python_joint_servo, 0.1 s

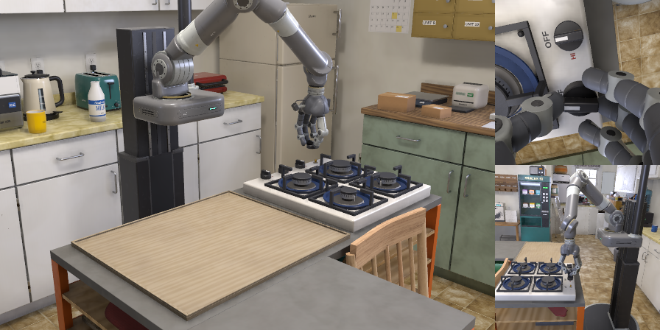R joints -7 46 49 110 -58 55 -100, 402 374 136, -5 2 -100, -96 26 5, 30, tips 0 -25 177, 30 13 176, 0 29 179, -30 13 176. Torso joints 870. Base. Camera 1625 -1164 645, -68 67 -30, 70 71 0
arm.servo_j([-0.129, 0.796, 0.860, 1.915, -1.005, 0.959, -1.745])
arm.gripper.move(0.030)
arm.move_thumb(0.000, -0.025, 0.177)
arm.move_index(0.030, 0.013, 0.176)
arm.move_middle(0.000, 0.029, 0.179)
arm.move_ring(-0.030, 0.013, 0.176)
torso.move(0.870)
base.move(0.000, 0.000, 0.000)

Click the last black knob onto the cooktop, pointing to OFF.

arm.servo_j([-0.184, 0.857, 0.858, 1.846, -1.052, 1.003, -1.904])
arm.gripper.move(0.015)
arm.move_thumb(0.000, -0.014, 0.173)
arm.move_middle(0.000, 0.010, 0.173)
